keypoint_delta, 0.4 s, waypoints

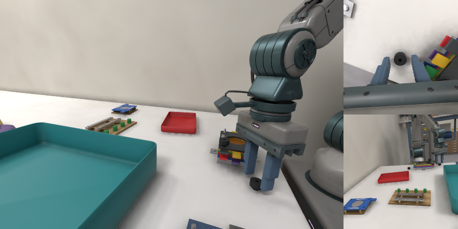R 174 202 277, 1 100 0, -23 0 97, 39. Base. Camera 231, 1 28 96, 100 -2 0

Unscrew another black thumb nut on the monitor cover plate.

R493448517455500507546500491 B500500500
